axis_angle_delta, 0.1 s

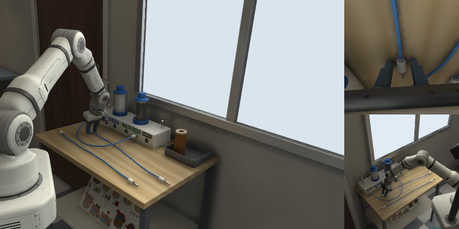R 392 575 17, -13 32 -94, -91 -40 -1, 32. Camera 134 -813 616, 43 84 -33, 90 -43 8

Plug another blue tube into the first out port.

position: 0.0 0.0 0.0; gripper: 0.2
